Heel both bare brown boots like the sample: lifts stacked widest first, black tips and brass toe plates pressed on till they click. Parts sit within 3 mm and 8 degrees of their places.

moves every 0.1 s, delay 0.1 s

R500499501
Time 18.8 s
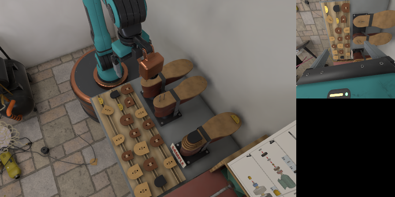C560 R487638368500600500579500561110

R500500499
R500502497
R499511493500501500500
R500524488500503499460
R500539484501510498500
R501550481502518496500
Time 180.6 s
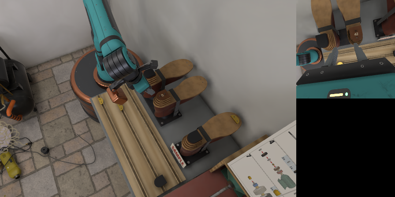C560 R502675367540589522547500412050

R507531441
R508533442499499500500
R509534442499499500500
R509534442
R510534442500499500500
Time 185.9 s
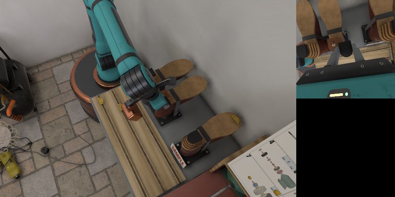C560 R516674356540589521547500412040

R501507522
R500507510
hold
hold
hold
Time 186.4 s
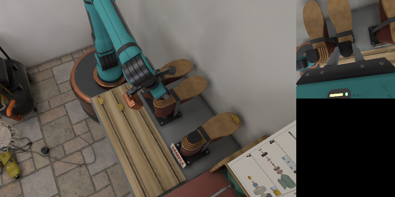C560 R517676366540589521547500412040

R499499501500500500490
R499501501
R499503501
R499504501
R500504501
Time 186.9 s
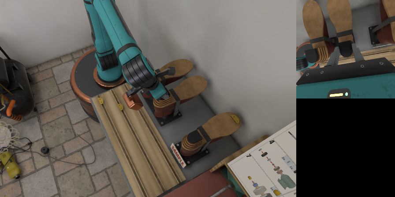C560 R517677366540589522547500412039

R500504501
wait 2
R500503501
R500505501
R500507501
R500509501
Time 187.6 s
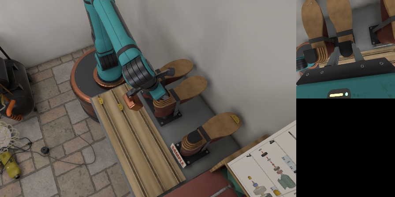C560 R517678366541589521547500412039

R500510501
R500509501499500501500
R500506501
R500502501
R500499501
R500497501
hold
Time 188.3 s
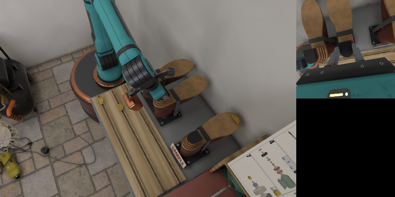C560 R516679366540589521547500412039

hold
R500496501500500500515
hold
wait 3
R500497501
R499498501
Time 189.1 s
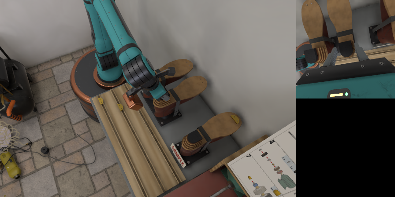C560 R517678366540589521547500412054

R497493501
R491487501
R476483504
R460485507500500500497
R447495512
